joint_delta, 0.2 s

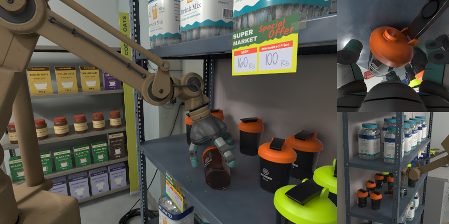R joints -36 26 123 -18 72 39, 565 307 70, 43 -6 -90, 90 1 43, 128, tips 0 -75 120, 65 37 120, -65 37 120. Torso joints 146. Camera 587 -252 330, -29 93 -23, 96 29 -1

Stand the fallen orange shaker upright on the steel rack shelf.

R499532502490530480501t500500500i500500500m500500500
